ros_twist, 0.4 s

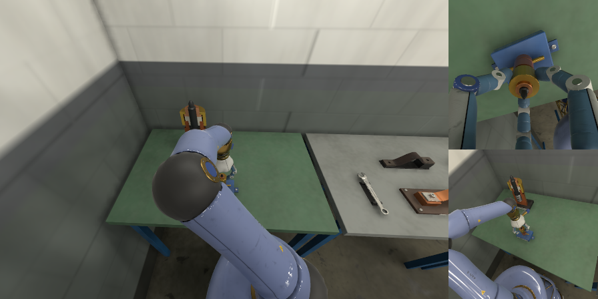R 432 183 102, -1 0 -100, -79 -61 1, 35, tips 0 -25 146, 23 13 146, -21 13 147. Base. Camera 19 155 723, 68 3 -73, 4 -100 0

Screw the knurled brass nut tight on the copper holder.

twist: {linear: {x: -0.001, y: 0.000, z: -0.001}, angular: {x: 0.00, y: 0.00, z: -0.16}}
gripper: {position: 0.045}
thumb: {thumb_x: 0.000, thumb_y: -0.022, thumb_z: 0.003}
index: {index_x: 0.019, index_y: 0.012, index_z: 0.004}
middle: {middle_x: -0.022, middle_y: 0.013, middle_z: 0.003}
cmd_vel: {linear: {x: 0.000, y: 0.000}, angular: {z: 0.000}}
